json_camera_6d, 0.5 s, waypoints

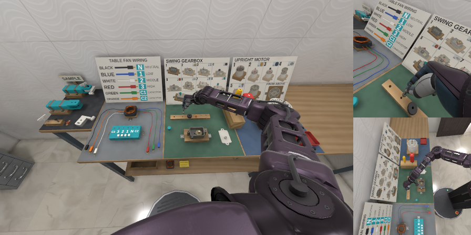R 43 -61 707, -32 65 69, -28 -76 59, 0, tips 13 31 105, 14 46 106, 6 37 57, -8 35 51, -18 34 46. Base. Head -17 52. Camera 1448, 0 -61 -79
{"arm": {"position": [0.043, -0.061, 0.707], "rotation": [-0.903, 0.005, -0.429, -0.282, -0.759, 0.586], "gripper": 0.000, "thumb": [0.013, 0.031, 0.105], "index": [0.014, 0.046, 0.106], "middle": [0.006, 0.037, 0.057], "ring": [-0.008, 0.035, 0.051], "little": [-0.018, 0.034, 0.046]}, "base": [0.000, 0.000, 0.000], "head": [-0.297, 0.909]}

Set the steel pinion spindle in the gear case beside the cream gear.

{"arm": {"position": [0.067, -0.037, 0.650], "rotation": [-0.801, 0.182, -0.570, -0.527, -0.668, 0.525], "gripper": 0.000, "thumb": [0.014, 0.038, 0.103], "index": [0.015, 0.039, 0.104], "middle": [0.006, 0.037, 0.057], "ring": [-0.008, 0.035, 0.051], "little": [-0.018, 0.033, 0.046]}, "base": [0.000, 0.000, 0.000], "head": [-0.296, 0.909]}
